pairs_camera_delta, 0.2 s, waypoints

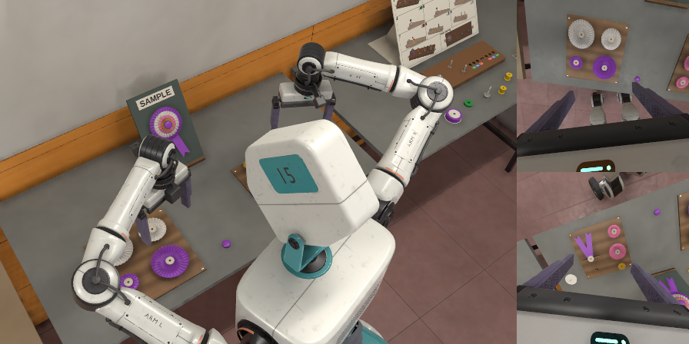R 111 -112 1624, -6 62 79, -99 8 -14, 128. L -223 117 1440, -4 62 79, 61 -60 51, 128. Base. Camera 2251, 4 -62 -79

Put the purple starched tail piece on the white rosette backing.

R: position x=+4 y=+1 z=+21 rotation rx=-1.2 ry=+10.0 rz=+13.1 | L: position x=+0 y=+0 z=+0
